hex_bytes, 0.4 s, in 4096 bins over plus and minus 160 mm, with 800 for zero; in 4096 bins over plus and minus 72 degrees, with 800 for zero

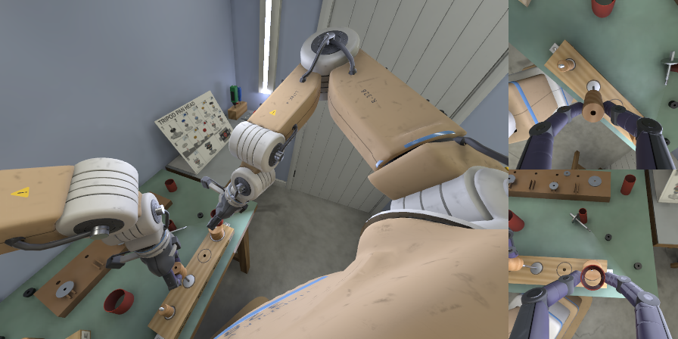R -110 445 274, -46 87 19, 38 0 92, 26, tips 0 -22 146, 0 21 146. L -192 472 137, -1 100 -1, -39 1 92, 23, tips 0 20 146, 0 -19 147. Base. Camera 616, 0 69 73, 100 0 0

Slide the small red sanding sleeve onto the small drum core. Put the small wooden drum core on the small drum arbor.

800800800800800800E7C8008008008008008007F580698C7F5801906EF6800800800800800800800800800
